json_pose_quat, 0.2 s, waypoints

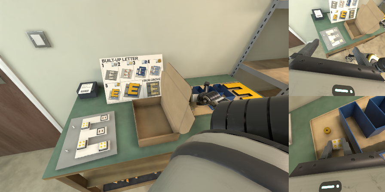R 268 -703 26, 54 -53 -65, -70 -71 0, 31. L 381 171 420, 33 -70 -64, -91 -42 0, 110. Base. Head -44 40. Camera 101 -59 524, 55 -53 -65, -70 -72 0
{"right": {"position": [0.268, -0.703, 0.026], "rotation": [0.158, 0.842, -0.344, 0.386], "gripper": 0.031}, "left": {"position": [0.381, 0.171, 0.420], "rotation": [0.228, 0.763, -0.487, 0.358], "gripper": 0.110}, "base": [0.000, 0.000, 0.000], "head": [-0.772, 0.702]}

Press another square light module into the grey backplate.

{"right": {"rotation": [0.158, 0.841, -0.345, 0.385], "gripper": 0.000}}
